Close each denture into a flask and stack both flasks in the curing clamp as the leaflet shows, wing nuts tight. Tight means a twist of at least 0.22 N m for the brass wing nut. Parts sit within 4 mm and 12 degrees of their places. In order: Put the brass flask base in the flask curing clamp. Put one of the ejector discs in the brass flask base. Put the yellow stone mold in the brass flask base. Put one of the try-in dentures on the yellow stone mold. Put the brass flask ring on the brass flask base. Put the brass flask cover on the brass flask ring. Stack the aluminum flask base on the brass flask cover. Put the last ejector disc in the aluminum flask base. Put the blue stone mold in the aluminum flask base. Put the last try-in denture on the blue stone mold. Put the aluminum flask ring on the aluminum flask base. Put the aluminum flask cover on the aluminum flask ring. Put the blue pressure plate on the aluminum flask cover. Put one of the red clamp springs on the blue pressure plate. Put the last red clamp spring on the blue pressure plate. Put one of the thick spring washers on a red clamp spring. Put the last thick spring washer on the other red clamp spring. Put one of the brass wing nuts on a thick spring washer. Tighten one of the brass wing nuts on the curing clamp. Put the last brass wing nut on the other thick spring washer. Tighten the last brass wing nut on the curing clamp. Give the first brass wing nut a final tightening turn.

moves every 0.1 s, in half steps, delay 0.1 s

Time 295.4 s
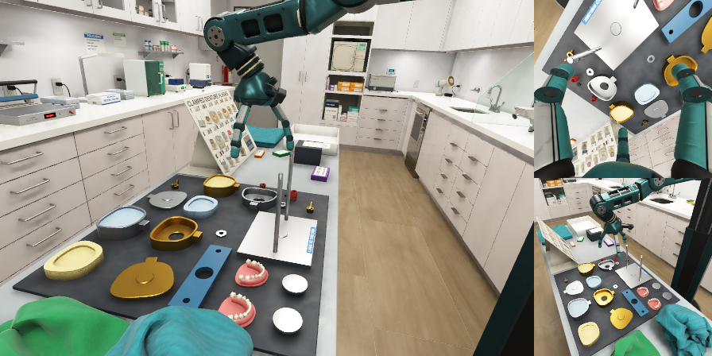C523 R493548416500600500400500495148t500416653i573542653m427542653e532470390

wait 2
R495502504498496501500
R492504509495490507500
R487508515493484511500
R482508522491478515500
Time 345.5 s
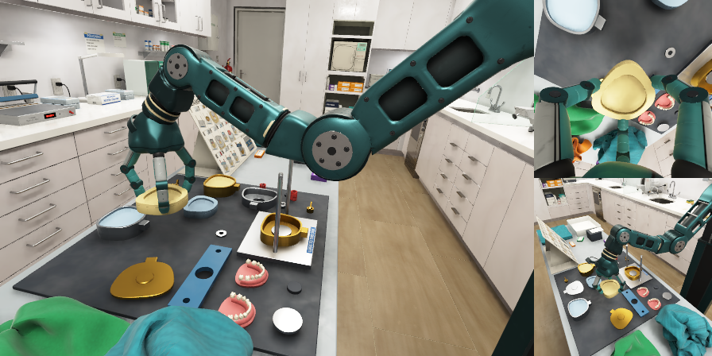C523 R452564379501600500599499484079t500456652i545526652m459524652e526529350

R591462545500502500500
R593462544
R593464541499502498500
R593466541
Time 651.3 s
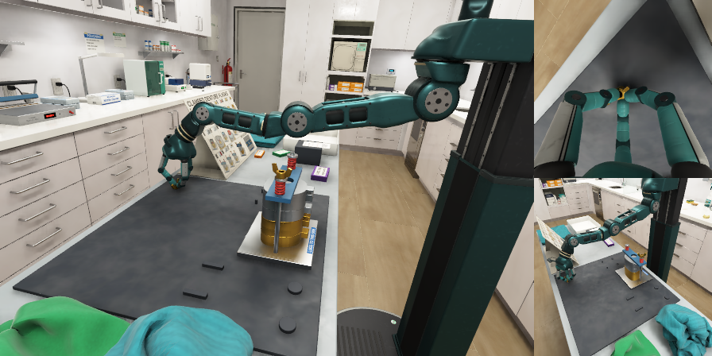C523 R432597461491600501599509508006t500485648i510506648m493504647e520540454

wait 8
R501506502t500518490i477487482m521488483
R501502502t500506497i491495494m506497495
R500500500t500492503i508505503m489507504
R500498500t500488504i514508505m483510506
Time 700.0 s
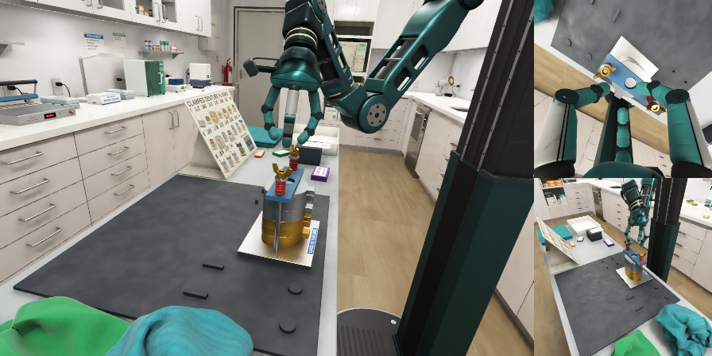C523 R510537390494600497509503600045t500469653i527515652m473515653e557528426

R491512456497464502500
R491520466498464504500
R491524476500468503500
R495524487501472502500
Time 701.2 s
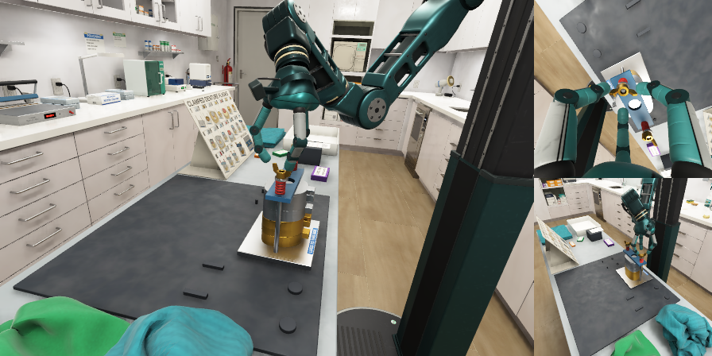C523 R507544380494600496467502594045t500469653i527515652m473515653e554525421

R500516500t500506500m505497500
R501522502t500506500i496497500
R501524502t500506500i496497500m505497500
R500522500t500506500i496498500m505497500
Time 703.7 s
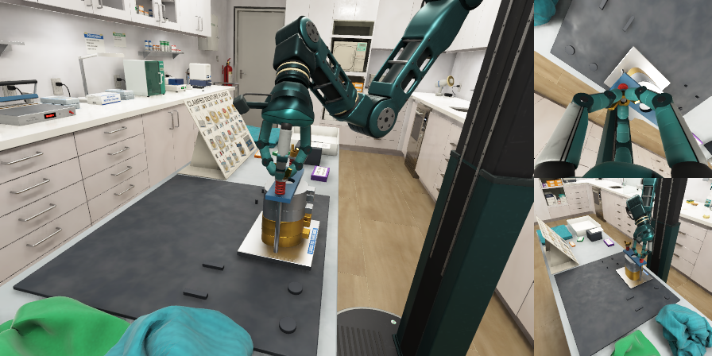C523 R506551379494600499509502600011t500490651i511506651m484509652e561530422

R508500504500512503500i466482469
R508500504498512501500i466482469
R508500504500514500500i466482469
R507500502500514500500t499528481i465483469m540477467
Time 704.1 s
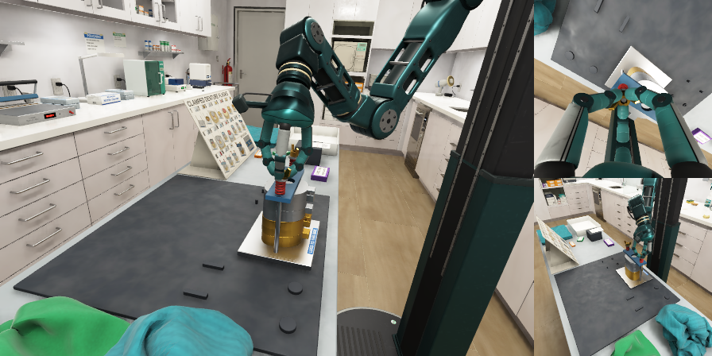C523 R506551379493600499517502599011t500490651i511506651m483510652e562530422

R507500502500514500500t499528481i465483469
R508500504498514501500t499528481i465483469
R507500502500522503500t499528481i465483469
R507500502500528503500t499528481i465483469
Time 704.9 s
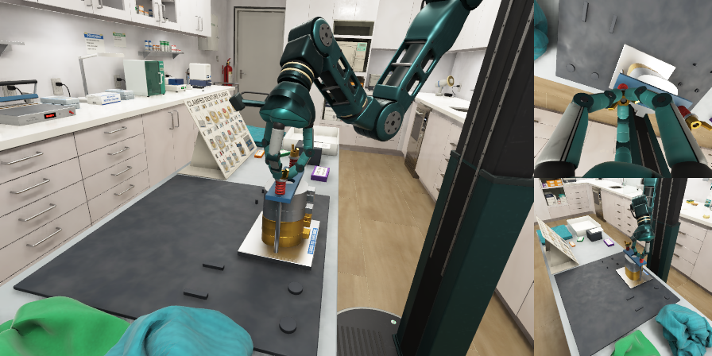C523 R506551380493600501539502592011t500490651i510506651m483510653e564531422

R508500501501514502500t499527482i465485469
R508500501501514502500t499527482i465485470
R507500499500514503500t499527482i465485470
R508500501500514503500t499527482i465485470
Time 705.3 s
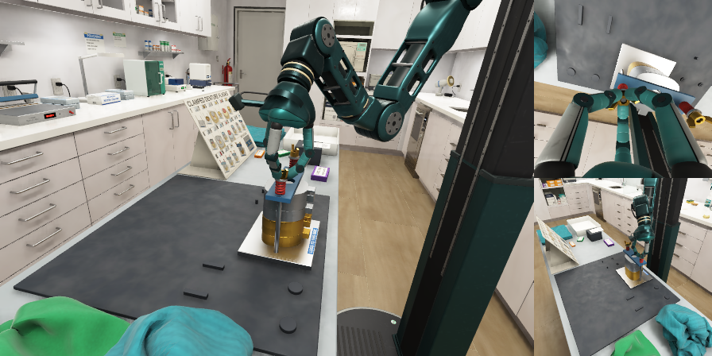C523 R506551380494600502547501588011t500490651i510506651m483510653e565531421

R508500501500514503500t499527482i465485469
R507500499500512503500t499527482i465485469m540477465
R507500499500512503500t498527482i465485469
R507500499500514503500t498527482i465486470
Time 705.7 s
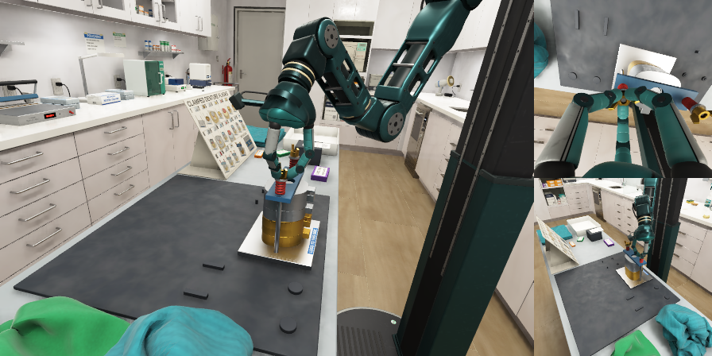C523 R506551380494600502554501584011t500490651i510506651m483510653e566532421

Rt498526483i465486470
Rt498526483i465486470m541477465
Rt498526483i465486470
Rt498526483i465486470
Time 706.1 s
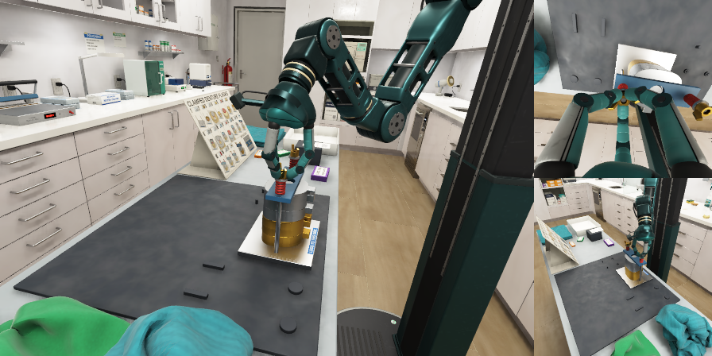C523 R506551380494600503558501581011t500490651i511506651m483510653e566532421

Rt498526483i465486470
R503498500500500500500t498526483i465486470
Rt498526483i465486470
Rt498526483i465487470
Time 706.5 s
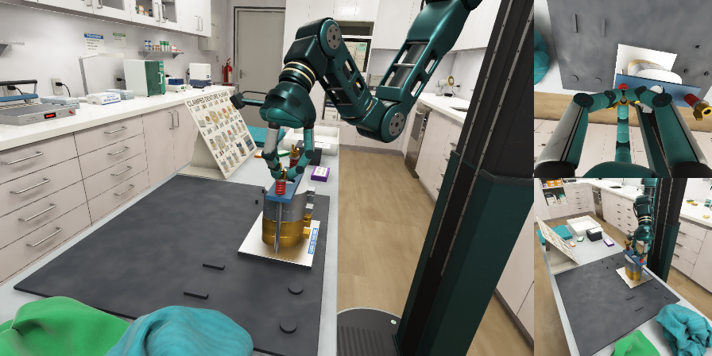C523 R506551380495600502558501581011t500490651i511506651m483510653e566532421

Rt498525483i465487470m541477464
Rt498525483i465487470
R503498500500500500500t498525484i465487471
Rt498525484i465487471
Rt498525484i465487471
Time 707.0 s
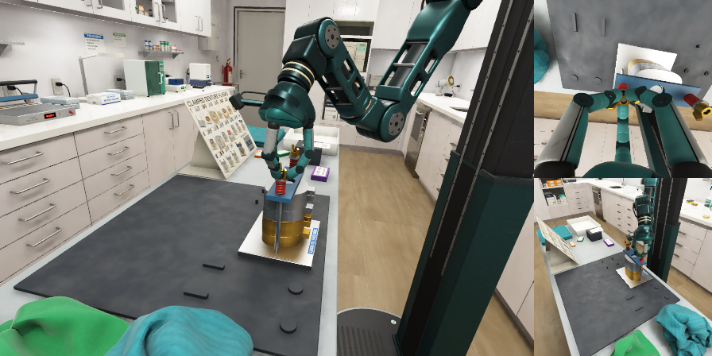C523 R506551380495600502558501582011t500490651i511506651m483510653e565532421

Rt498525484i465487471
Rt499517490i476489483m530483479
R506500501501498504500t500504498i493498497m508496497
R507500499499496506500t500499500i501500500m499500500
R507500499501494504500t500499500i501501500m499501500
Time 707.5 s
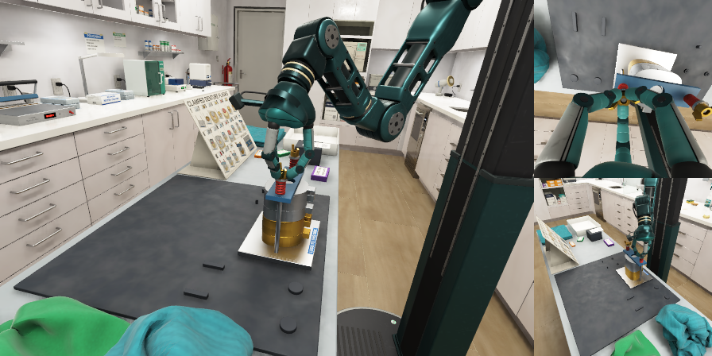C523 R506551380494600502557501582013t500489652i511507652m483510653e565532421

R507500499501494502500t500498500m498501500
R507498499500492500500t500498499i501501499
R506494501500492500500t500491500i506503500m495503500
R505488503500492500500t500485500i512507499m491505499
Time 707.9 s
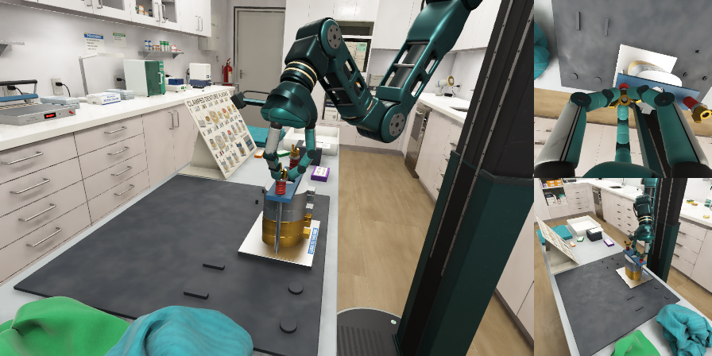C523 R507550380493600502553502585018t500486652i514508652m481511653e566532421

R504480502500494500500t500484501i516509500m490506500
R502474503i515509499m494504500
R501474502m498501500
R499482498i501501500
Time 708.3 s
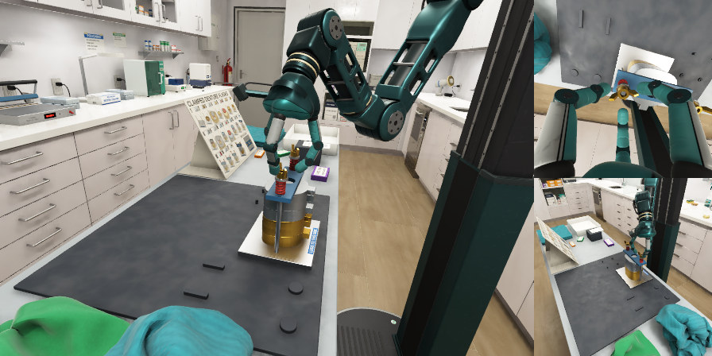C523 R507546380493600502550502587048t500469652i530517652m472516653e565531420

R499490498500498497500i498499501m501499500
R500496500498496494500
R498498501498494491500i497498501
R498498501498494491500t500502499i499499499m502499499
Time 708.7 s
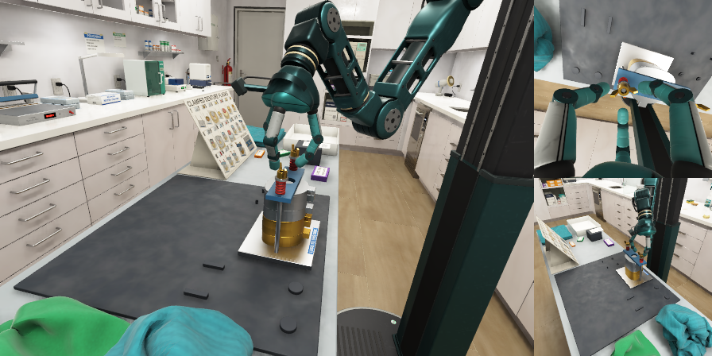C523 R507544380495600501549502587048t500469652i530517652m473516653e563530420

R498498501498494491500t500506498i495497498m507496497
Rt500501500i498499500m501500500
Rt500499501
Rt500497501
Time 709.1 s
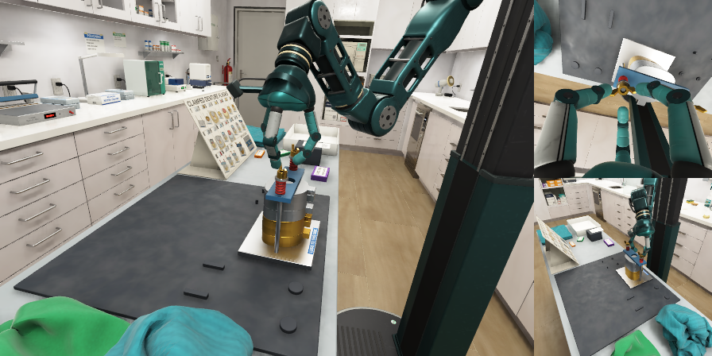C523 R507544380500600500546500589041t500472652i526515652m476514651e560528420

R500500500
Rm499501500
hold
R500500500498498501500
R500500500498492501500
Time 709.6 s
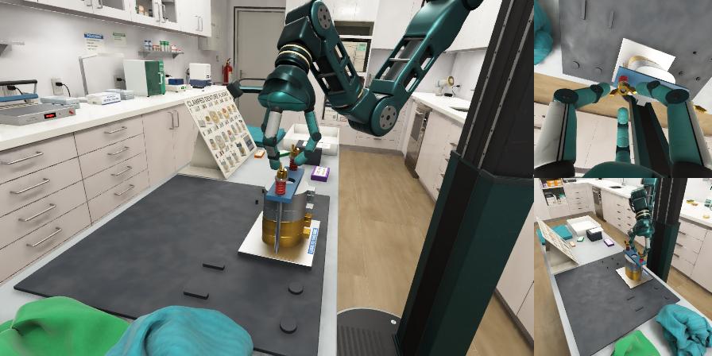C523 R507544380500600500546500589044t500469652i527515652m474515652e560528420

R500500500500484503500
R500500500500476503500
R501500502498472504500
R501500502497476502500
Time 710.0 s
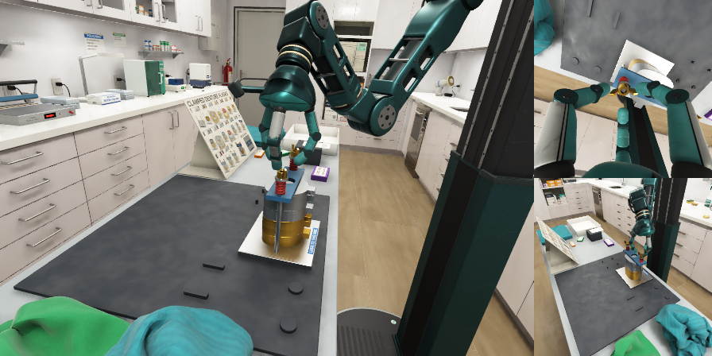C523 R507544380498600499533502594044t500469652i527515652m473515652e560528420

R501500502498482501500
R500500500500490500500
hold
hold
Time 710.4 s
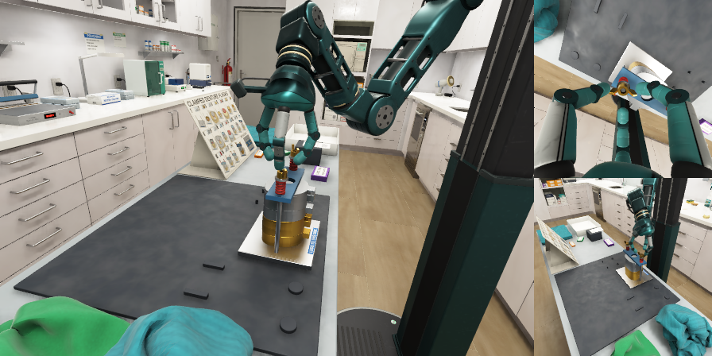C523 R507544380497600498523503597044t500469652i527515652m473515652e559528421

hold
R497500500 B499500500
R494500502 B497500500
R491498502 B495500500
R488498501 B493500500
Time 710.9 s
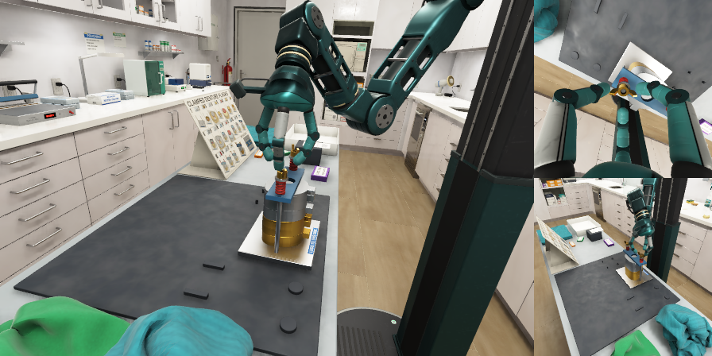C523 R507544380497600498523503597044t500469652i527515652m473515652e559528421

R484498502 B491500500
R480500503 B490500500
R477500503 B489500500
R475500504 B487500500
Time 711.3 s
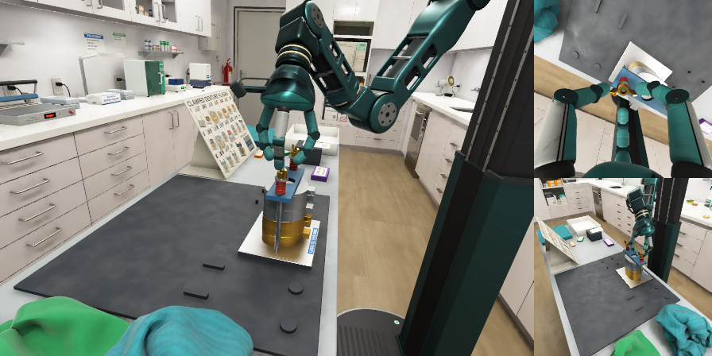C523 R507544380497600498523503597044t500469652i527515652m473515652e560527421

R472500504 B486500500
R472500504 B485500500
R470498503 B484500500
R468498505 B483500500
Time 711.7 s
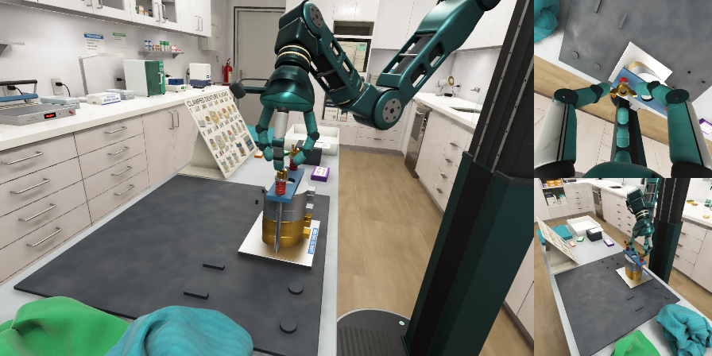C523 R507544380497600498523502597044t500469652i527515652m473515652e563524420

R468500505 B483500500
R467500506 B483500500
R465500504 B483500500
R465498504 B484500500
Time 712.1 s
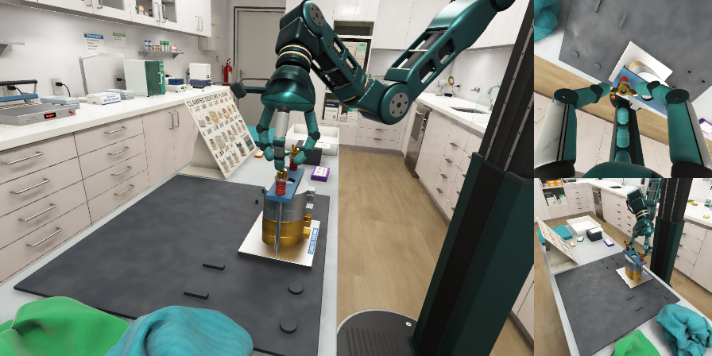C523 R507544380497600498523502597044t500469652i527515652m473515652e565521419

R470500503 B484500500
R470500503 B485500500
R472500504 B485500500
R474498505 B487500500
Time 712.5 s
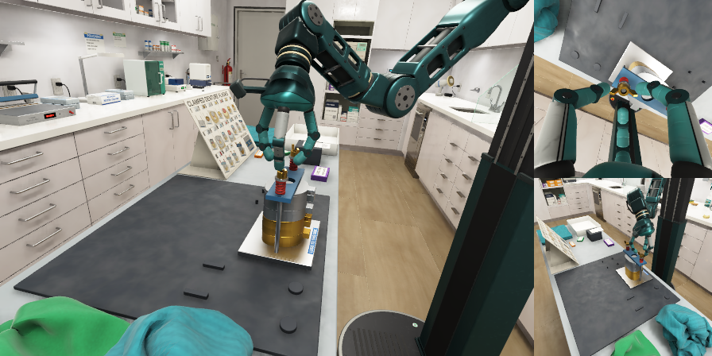C523 R507544380497600498523502597044t500469652i527515652m473515652e568517419

R475500504 B488500500
R477500503 B489500500
R482502504 B490500500
R487500503 B493500500
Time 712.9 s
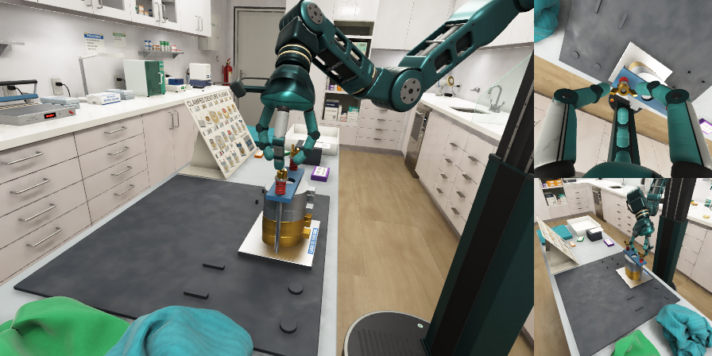C523 R507544380497600498523502597044t500469652i527515652m473515652e570513418

R490500500 B495500500
R491500502 B496500500
hold
hold
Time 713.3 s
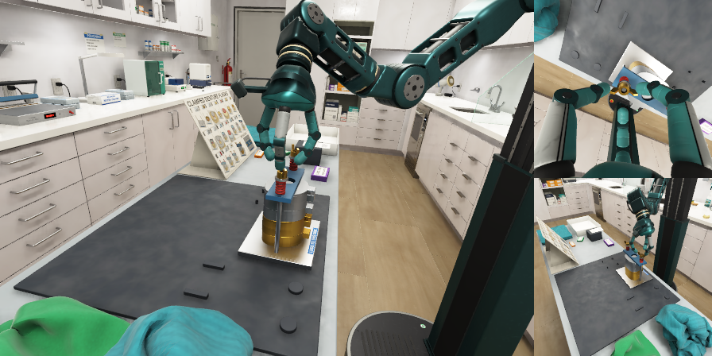C523 R507544380497600498523503597044t500469652i527515652m473515652e571512418

hold
R500500500500484500500
R500500500502468499500
R497500500502454499500
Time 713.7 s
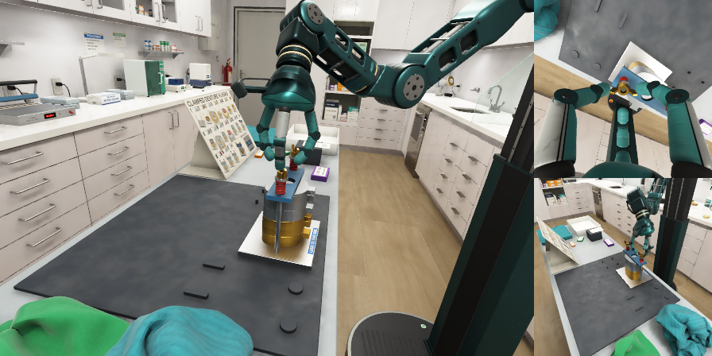C523 R507544380497600498519502598044t500469652i527515652m473515652e571511418

R499500498502444499500
R500498500502436499500
R500498500502434499500
R500500500502436499500
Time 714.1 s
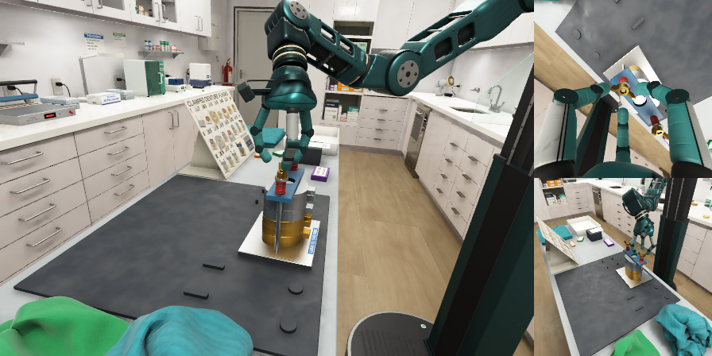C523 R507544380498600499480501598044t500469652i527515652m473515652e565504417

R499500498502438499500
R499498498502448499500
R502498499502460499500
R502500499502476499500
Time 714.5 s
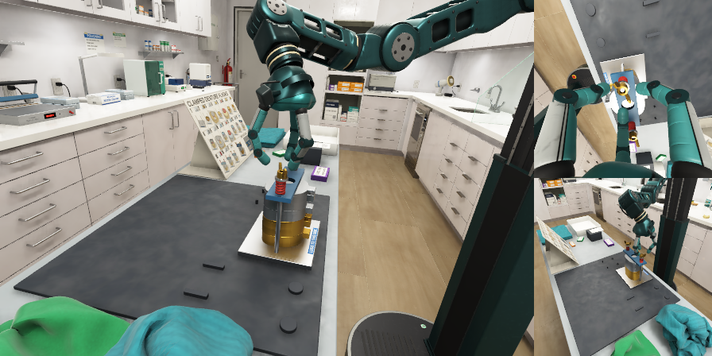C523 R507544380500600500441500581044t500469652i527515652m473515652e559492415

hold
hold
hold
R500506503t500502500i498499500m502499500
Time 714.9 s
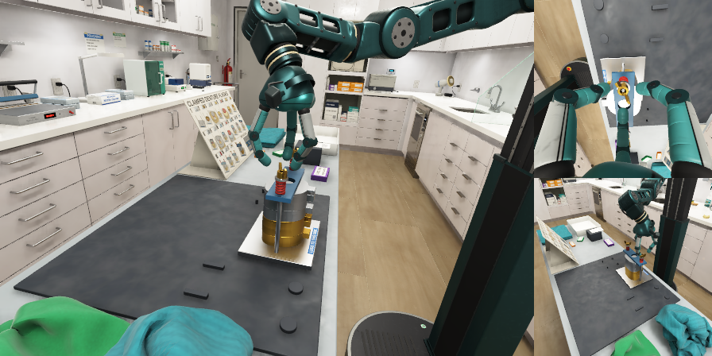C523 R507544380500600500433500574044t500469652i527515652m473515652e558487414

R501516502t500504500i496498500m504498500
R500522500t500504500
R500524500t500504500i496498500m504498500
R500520500t500504500i496498500m504498500
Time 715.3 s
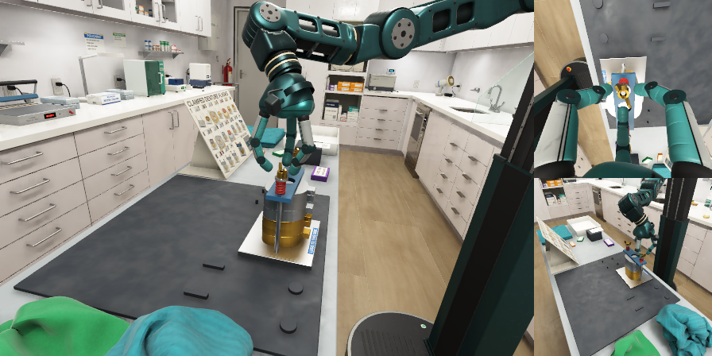C523 R507548380500600500433500574037t500473652i523514652m477514652e558488414

R500516500t500504500i496498500m504498500
R500508500t500504500i496498500m504498500
R500502500t500504500i496498500m504498500
R500502500t500504500i496498500m504498500
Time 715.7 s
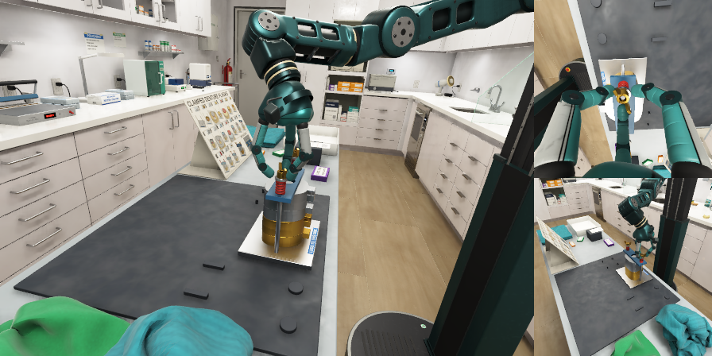C523 R507550380500600500433500574028t500478652i519511652m481511652e558487414

Rt500504500i496498500m504498500
Rt500505500i496497500m504497500
Rt500499500i496497500m505497500
Ri496497500m505497500
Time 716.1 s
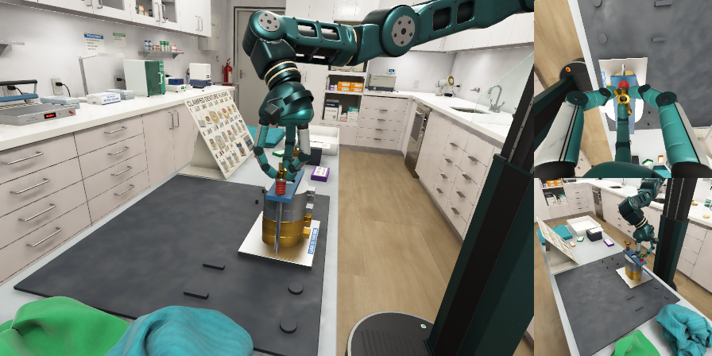C523 R507551380500600500433500574020t500482653i515509653m484510653e558487414

R497502500500502500500i500500499m506496499
R497502500500514500500i500500499m507496499
R499502498500526500500m508495498
R499502498498532501500t500506497i491495496m511494494
R499502498498532501500t500519491i476486485m525486482
